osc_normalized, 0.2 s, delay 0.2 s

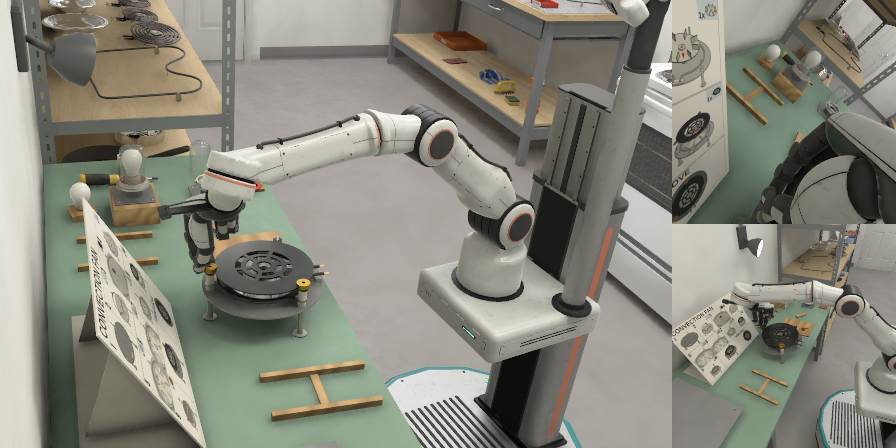R 734 -72 127, -7 -2 -100, -6 -100 2, 0, tips 37 64 171, 32 78 176, 9 83 177, -14 61 79, -31 60 72. Base. Camera 1144 1113 919, -44 -76 -48, -88 47 8

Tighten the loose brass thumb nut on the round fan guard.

[0.001, 0.000, 0.003, 0.000, 0.000, 0.000, 1.00, 0.022, -0.032, 0.015, 0.003, 0.018, 0.006, 0.000, 0.015, 0.007, 0.001, -0.004, 0.008, 0.001, -0.003, 0.006, 0.000, 0.000, 0.000]
